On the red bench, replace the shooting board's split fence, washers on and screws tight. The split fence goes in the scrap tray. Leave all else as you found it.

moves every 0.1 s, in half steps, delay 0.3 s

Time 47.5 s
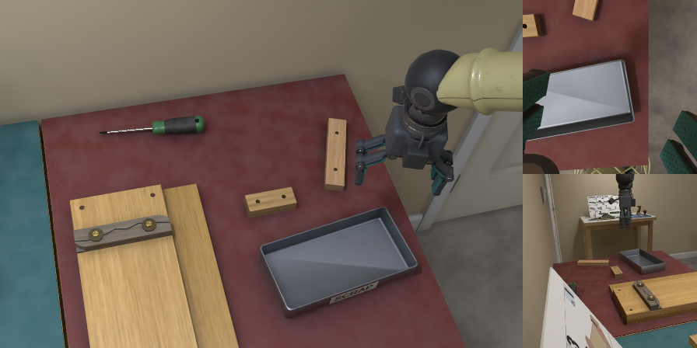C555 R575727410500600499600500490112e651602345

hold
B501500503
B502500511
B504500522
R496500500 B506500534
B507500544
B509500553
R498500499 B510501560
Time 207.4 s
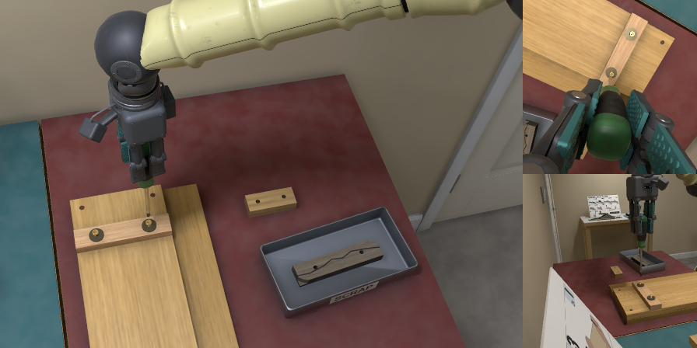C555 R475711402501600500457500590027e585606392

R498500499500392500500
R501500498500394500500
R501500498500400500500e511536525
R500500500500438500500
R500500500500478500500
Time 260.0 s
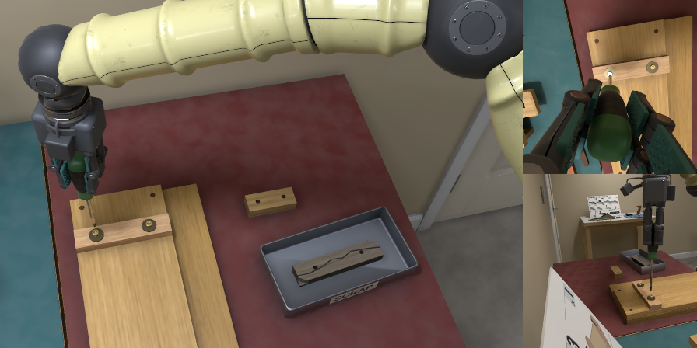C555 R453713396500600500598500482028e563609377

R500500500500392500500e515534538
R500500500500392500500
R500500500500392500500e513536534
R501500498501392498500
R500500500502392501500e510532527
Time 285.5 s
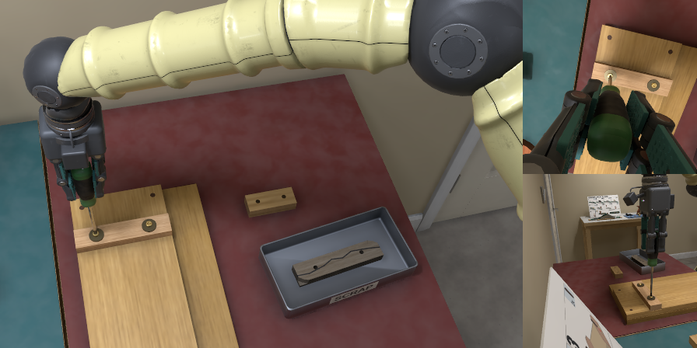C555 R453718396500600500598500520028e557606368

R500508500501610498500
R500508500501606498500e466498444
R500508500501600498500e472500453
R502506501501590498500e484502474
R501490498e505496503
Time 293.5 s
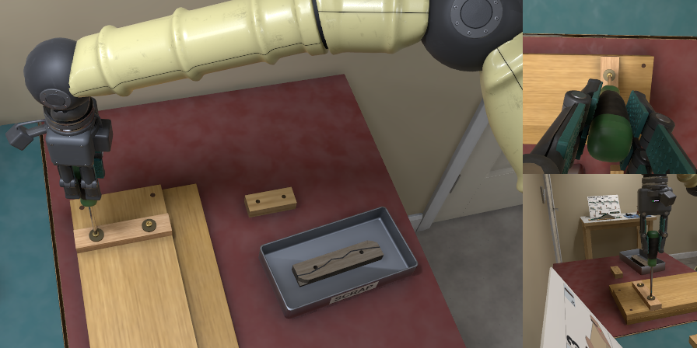C555 R454719396500600500507500600027e566619389

R498506499500584500500e483478466
R498490499
R498470499500494500500
R498466499500446500500
R502482501500416500500e517520532
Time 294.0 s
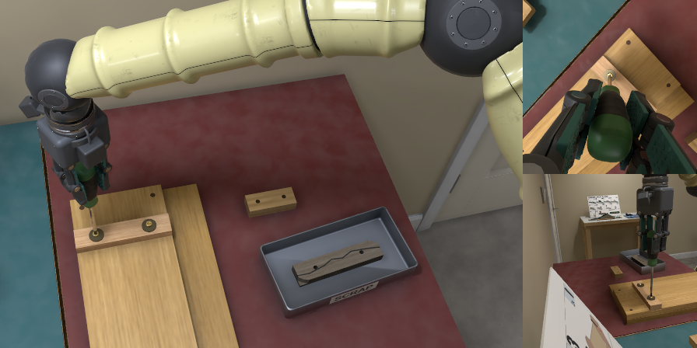C555 R454719396500600500575500566027e563613380

R502498501501406498500e516530539
R499502502501402498500
R498500499500402500500
R500498497500402500500e511534533
R500500500500402500500
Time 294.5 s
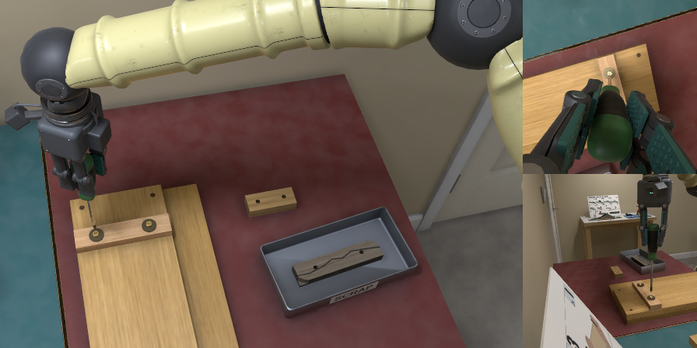C555 R453714396500600501520499598027e566615385

R500502500500402500500
R500500500500436500500e506520519
R501498498501476498500
hold
R500500497500500500500
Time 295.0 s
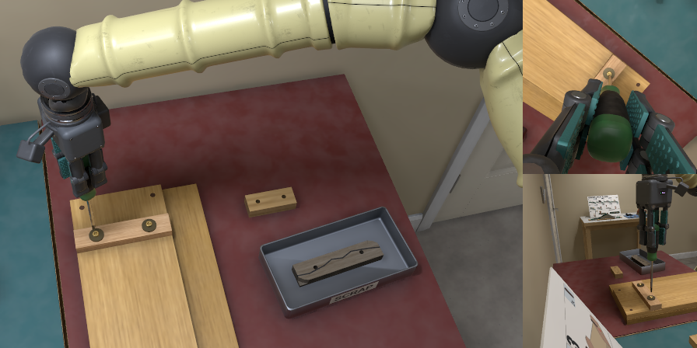C555 R453714397500600500440500580027e569623393

hold
hold
R499508502
R499520502500498500500
R500528500
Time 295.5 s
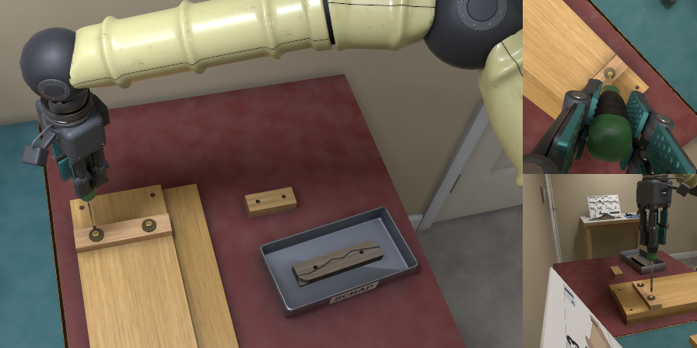C555 R453714396500600500432500573027e570624394

R500526500500506500500
R500514500499542502500e496498495
R501510498499580502500e493484485
R500510497500598500500e489474475
R500510497500600500500e485472472
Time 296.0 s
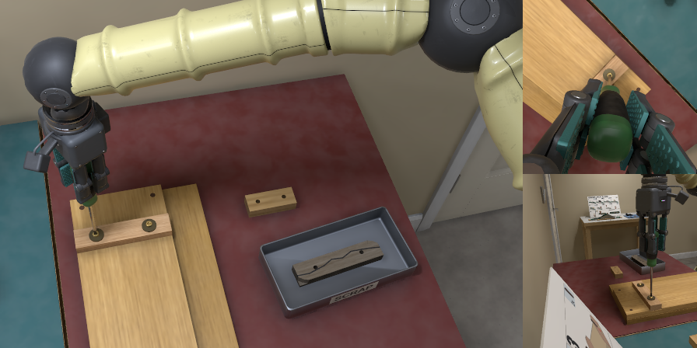C555 R453719397500600500432500574027e569626395

R498510499498600499500e485472470
R500510500498602499500e483474468
R500510500498602499500
R500510497500602500500
R500510497500602500500e479472460
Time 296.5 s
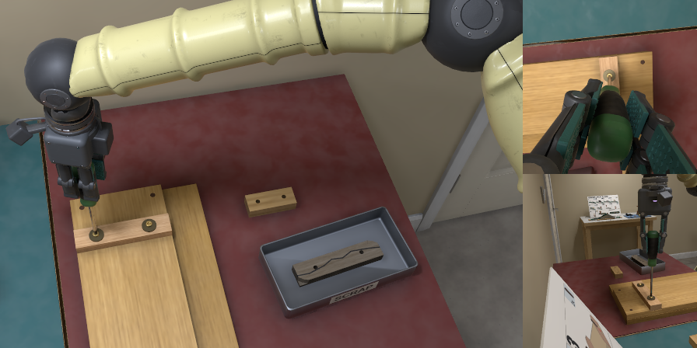C555 R453719397500600500521500598027e566619388

R498510499500606500500e477476459
R499510502498608499500e475476455
R499510502498600499500e475478455
R500510500500566500500e482488470
R500510500500530500500
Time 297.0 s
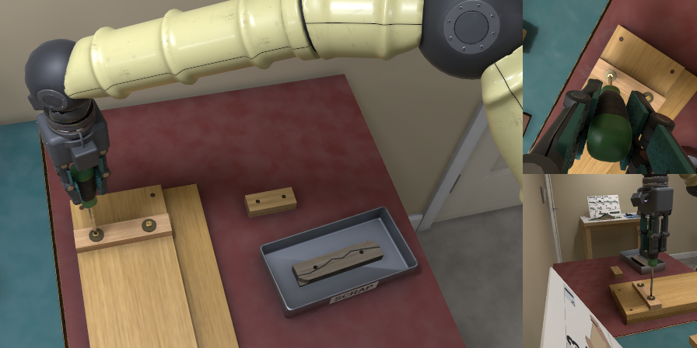C555 R453719396499600500591500541028e562611378

hold
hold
R500510500500494500500
R502506501501482498500
R507492505500484500500
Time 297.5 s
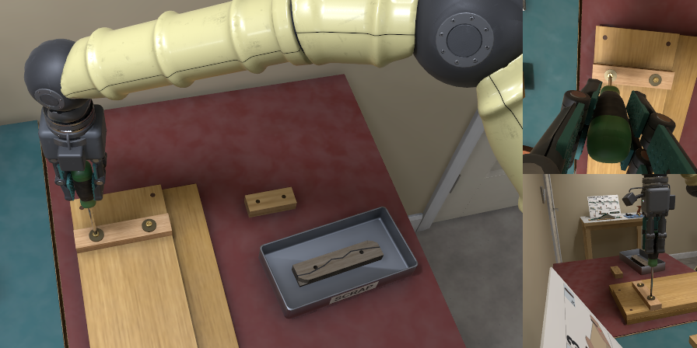C555 R453719396499600500600501507028e559608372

R519478508
R550476519501496498500
R579486527501492498500e562466527
R592494533498492499500e575468536
R590500535498492499500e572472529
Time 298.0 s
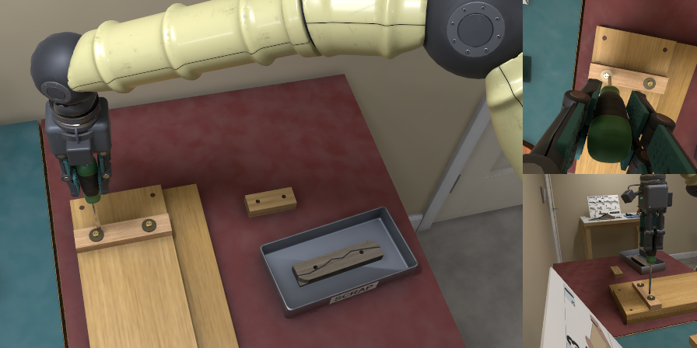C555 R456716398499600500599501517028e562606374

R592498536500492500500e575474526
R593496532500492497500e576476527
R590496532500492497500e573480525
R592500536500492500500e577482523
R596498537498492503500e591486528
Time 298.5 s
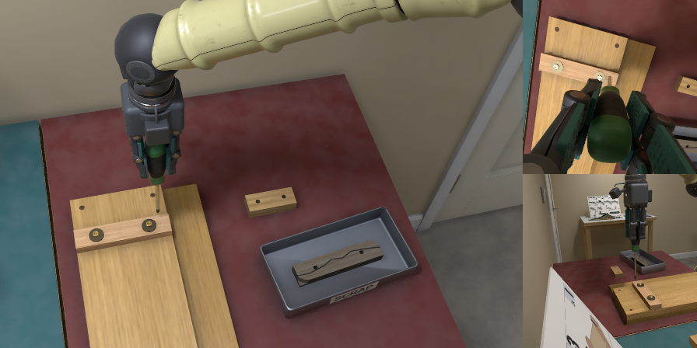C555 R481715407499600500597501524028e581598381

R601496538497492505500e600490532
R603498539497492505500e604496533
R600500539497492505500e606502531
R598502538497492505500e606506527
R592504536495492507500e603512524
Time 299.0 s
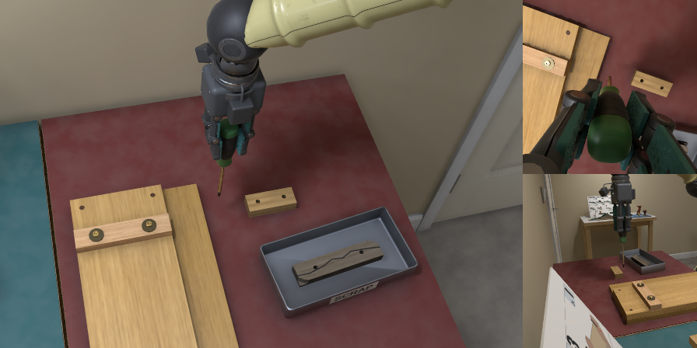C555 R506715416497600499595503531028e606593389

R581518531497492508500e587520526
R563532525498492506500e567526526
R548536519497494505500
R534530514497496505500
R520516507
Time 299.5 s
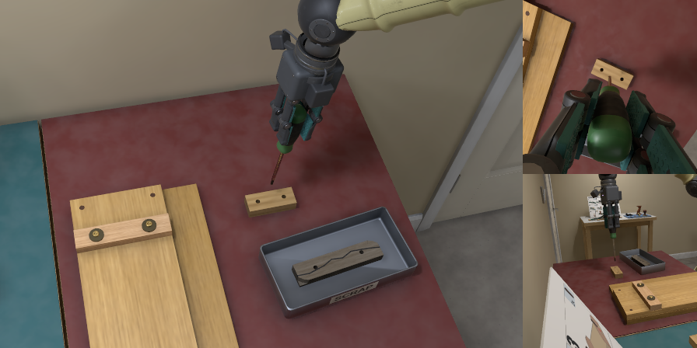C555 R532717427490599495592511538028e634596397

hold
R498498499
hold
hold
hold
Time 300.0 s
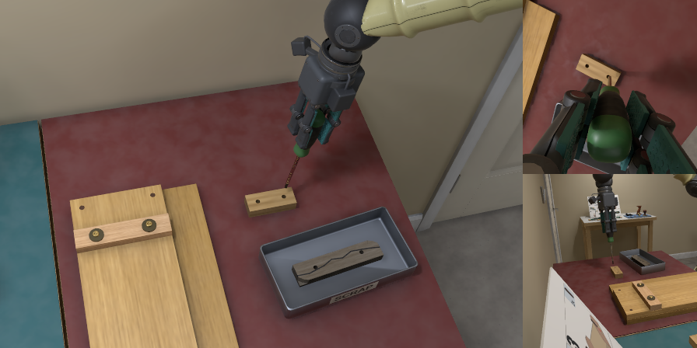C555 R540723430487599493590515541028e643601401

R500510493
R500520486502500501500
R499524487
R497524493
R495528497
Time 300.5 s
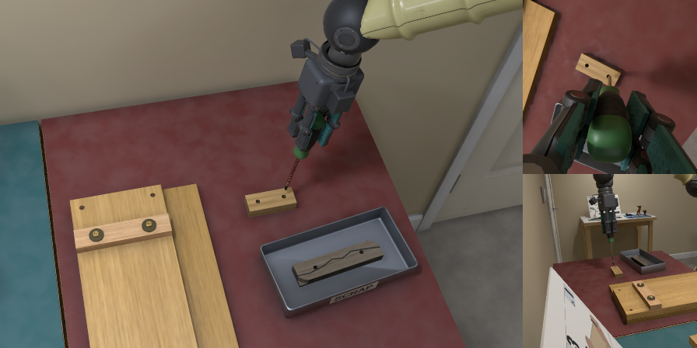C555 R540725429487599493590515541028e643601401

R494526498e492516511
R497514498e499512509
Re502504504
hold
hold
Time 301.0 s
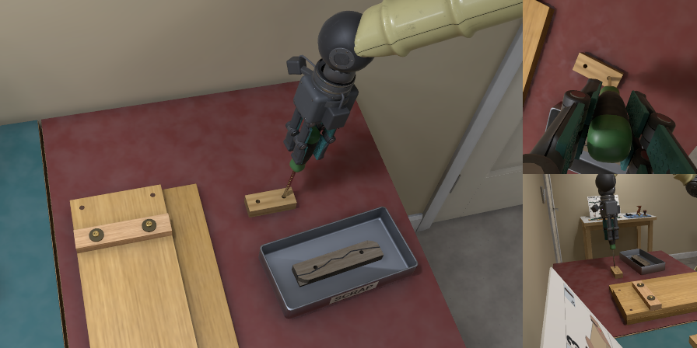C555 R539732428487599493590515541028e639603403

R500504500499500502531
hold
hold
R498500499500500500500
R500498497500492500500
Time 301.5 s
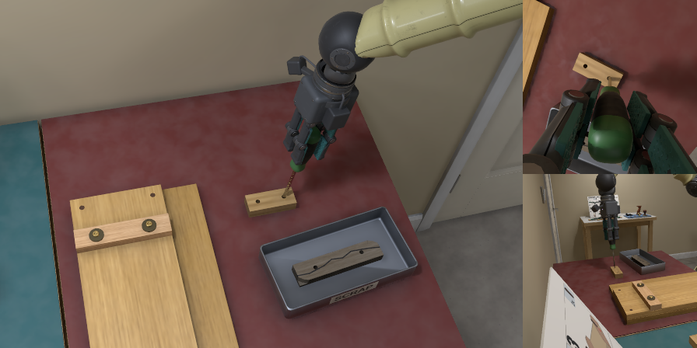C555 R539732428486599493590515541038e640603403

R500498497506456502500
R500500500511420505500
R500502500514404508500e541548529
R500500500514400508500
R500500500515400506500e537550527
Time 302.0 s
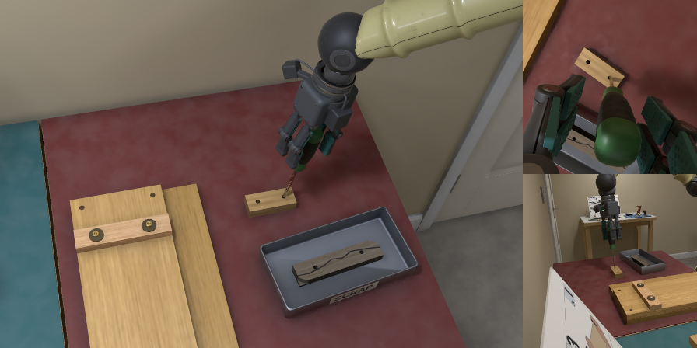C555 R539732428487599493582515555060e641605405

R498498499515400506500
R498500499514400508500
R498500499514408505500e517536517
R500502497514444488500
R498504496514480473500
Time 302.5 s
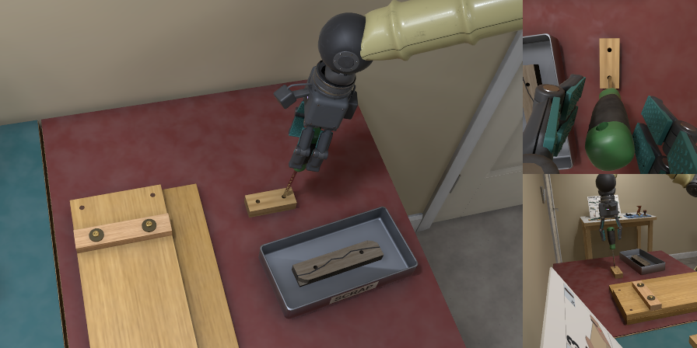C555 R539732428487599493492506600060e651618412

R493502495514498466500
R493502495516502464500e402460479
R497502498517502466500e400466478
R498504499517502466500
R497504498516502464500
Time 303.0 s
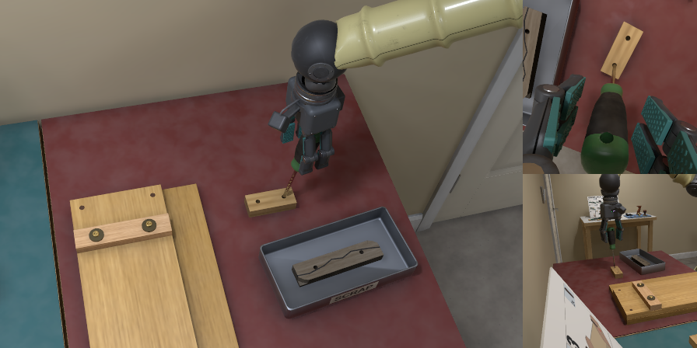C555 R539733428507600502458501591060e641616412

R495502497516500464500
R496502495517500466500e400488468
R498502499517502466500
R498502499517502466500
R495502497517500466500e403508467
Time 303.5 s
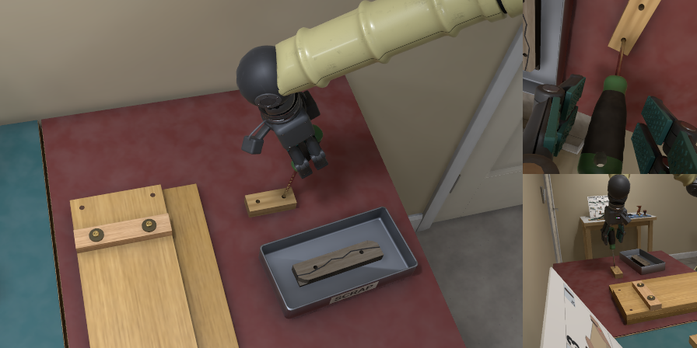C555 R538734427538591517458501591060e614609405

R496502495517500466500
R497502498517500466500
R497502498516500464500
R495502497516500467500e420528470
R498502496510500480500
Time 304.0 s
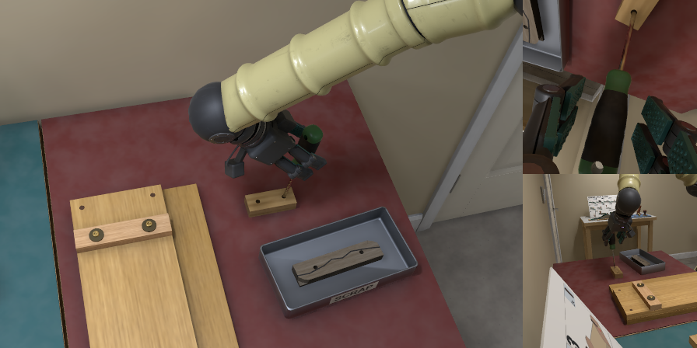C555 R538735427564571529458500591060e589609396

hold
R503498500501500498500
hold
R497500500
R500498503501502498500
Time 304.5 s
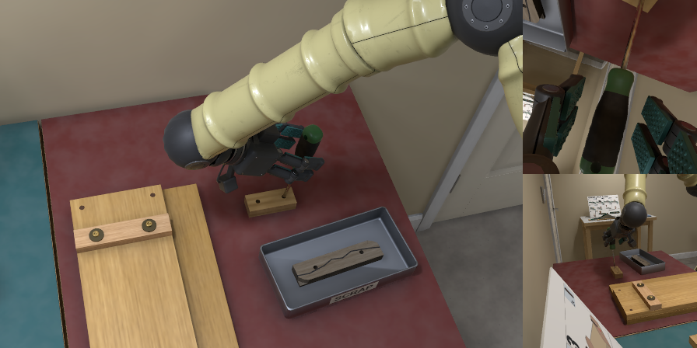C555 R537735426576555535458500591060e573614390

R502494504501504496500
hold
hold
hold
R500500500500500500460
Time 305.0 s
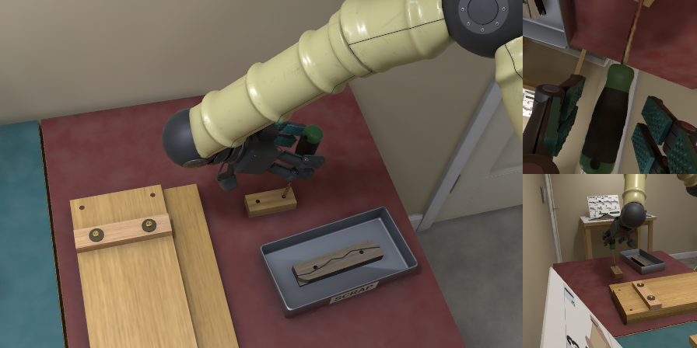C555 R537734427578553534460500592060e572615389

R500500500500500500460
R500498500500500500460
R500498500500500500461
hold
hold
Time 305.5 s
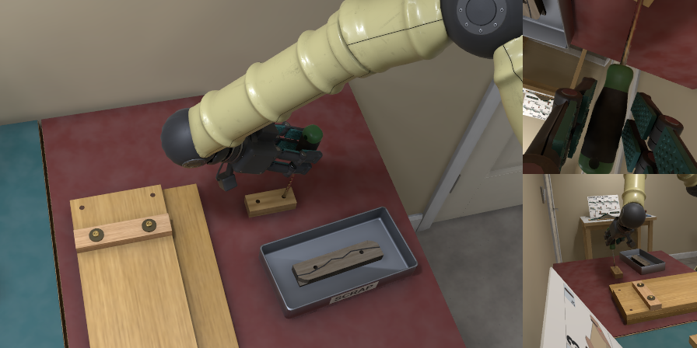C555 R537734427578552534460501592033e572615389

R501494498
R503482500
R504472501
R506466502
R506466502
R503468502e517482497
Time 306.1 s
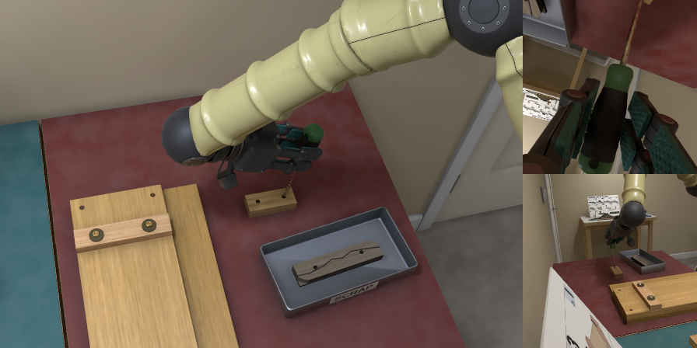C555 R537733427578553534460501592032e572614389

R502478501
R502490501
hold
hold
R509482501499502509500
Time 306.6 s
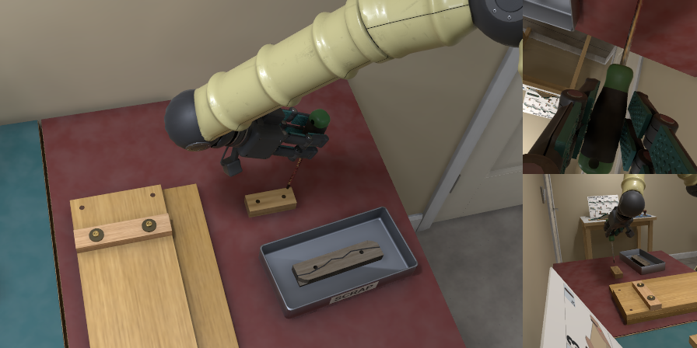C555 R538725428578553534460500592032e576608388

R517470507494502518500
R506476519492504529500
R482494532491506533500e562498534
R461510541490506535500e550516540
R451522544490506535500e538526540
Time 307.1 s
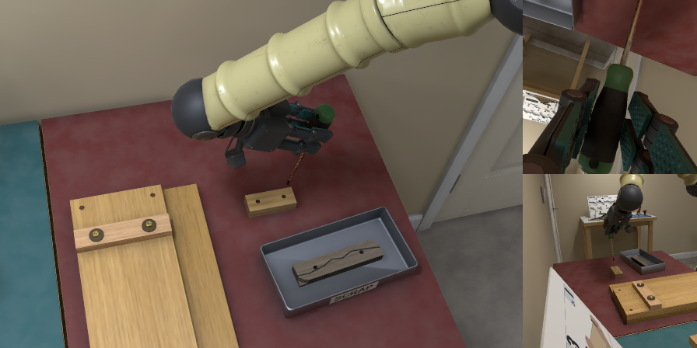C555 R540721429575558532461500592032e583604388

R449526540490506535500e532534538
R449528540492506536500e532536538
R445530542492506536500e531540539
R444534541492506536500
R442538537490504537500
